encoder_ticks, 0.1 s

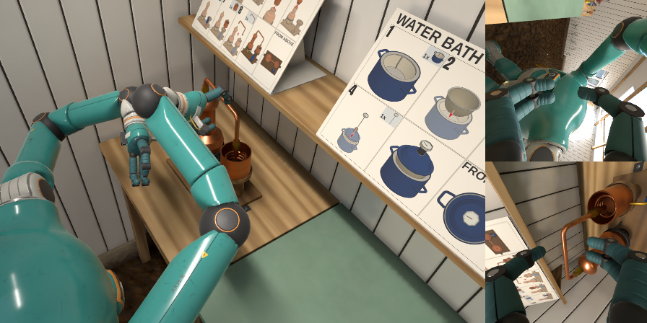R joints 133 12 -55 77 -137 97 87, 557 210 351, 81 18 -56, -58 15 -80, 60, tips 0 -39 137, 12 38 139, -12 38 138. L joints 44 78 8 123 153 -75 140, 320 156 278, -30 -90 -31, 14 -36 92, 30, tips 0 24 129, 12 -23 130, -12 -23 130. Torso joints 377. Base. Camera 149 -467 966, 42 57 -71, 83 -55 5
3566,2179,1417,2919,488,3155,3035,60,0,-39,137,12,38,139,-12,38,138,2552,2941,2142,3445,3788,1195,3635,30,0,24,129,12,-23,130,-12,-23,130,377,0,0,2048

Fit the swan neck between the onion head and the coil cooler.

3582,2210,1400,2960,532,3189,3063,59,0,-39,137,12,38,139,-12,38,139,2555,2942,2142,3445,3789,1195,3636,30,0,24,129,12,-23,130,-12,-23,130,376,0,0,2048
